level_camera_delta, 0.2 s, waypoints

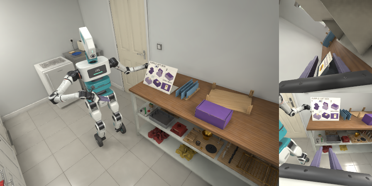R -384 853 1204, 61 61 51, 58 9 -81, 27. L 222 938 1873, 78 11 -62, -46 77 -44, 62. Base. Camera 1034, -5 56 83, 100 9 0

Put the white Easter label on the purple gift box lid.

R500500500499500500500 L500500500500501501451 B500500500
